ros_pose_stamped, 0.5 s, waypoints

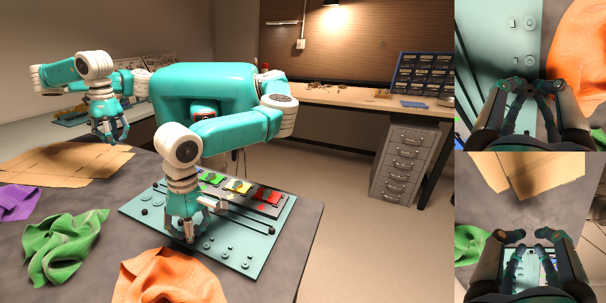R 409 -175 942, 0 -1 -100, -47 88 -1, 23, tips 0 -19 123, 19 0 123, 0 18 123, -19 0 124. L 615 141 833, 0 -1 -100, 88 47 0, 19, tips 0 15 122, 16 0 123, 0 -17 123, -16 0 123. Base. Camera 954 319 1221, -86 -22 -46, -23 97 -3
right_pose: {position: {x: 0.4092, y: -0.1747, z: 0.9417}, orientation: {x: -0.241, y: 0.970, z: -0.003, w: 0.001}}
right_gripper: {position: 0.0234}
right_thumb: {thumb_x: 0.0000, thumb_y: -0.0187, thumb_z: 0.1234}
right_index: {index_x: 0.0186, index_y: 0.0000, index_z: 0.1234}
right_middle: {middle_x: 0.0000, middle_y: 0.0181, middle_z: 0.1228}
right_ring: {ring_x: -0.0185, ring_y: 0.0000, ring_z: 0.1235}
left_pose: {position: {x: 0.6153, y: 0.1414, z: 0.8333}, orientation: {x: 0.515, y: 0.857, z: -0.002, w: 0.003}}
left_gripper: {position: 0.0190}
left_thumb: {thumb_x: 0.0000, thumb_y: 0.0153, thumb_z: 0.1224}
left_index: {index_x: 0.0158, index_y: 0.0000, index_z: 0.1229}
left_middle: {middle_x: 0.0000, middle_y: -0.0171, middle_z: 0.1231}
left_ring: {ring_x: -0.0163, ring_y: 0.0000, ring_z: 0.1230}
base: {forward: 0.0000, left: 0.0000, turn_left: 0.000}

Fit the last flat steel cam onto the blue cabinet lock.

right_pose: {position: {x: 0.4090, y: -0.1747, z: 0.9419}, orientation: {x: -0.241, y: 0.970, z: -0.003, w: 0.002}}
right_gripper: {position: 0.0239}
right_thumb: {thumb_x: 0.0000, thumb_y: -0.0184, thumb_z: 0.1232}
right_index: {index_x: 0.0190, index_y: 0.0000, index_z: 0.1232}
right_middle: {middle_x: 0.0000, middle_y: 0.0184, middle_z: 0.1230}
right_ring: {ring_x: -0.0190, ring_y: 0.0000, ring_z: 0.1233}
left_pose: {position: {x: 0.5837, y: 0.1287, z: 0.8662}, orientation: {x: 0.672, y: 0.740, z: -0.002, w: 0.000}}
left_gripper: {position: 0.0045}
left_thumb: {thumb_x: 0.0000, thumb_y: 0.0068, thumb_z: 0.1182}
left_index: {index_x: 0.0013, index_y: 0.0000, index_z: 0.1156}
left_middle: {middle_x: 0.0000, middle_y: -0.0019, middle_z: 0.1157}
left_ring: {ring_x: -0.0012, ring_y: 0.0000, ring_z: 0.1156}
base: {forward: -0.0001, left: 0.0000, turn_left: 0.000}
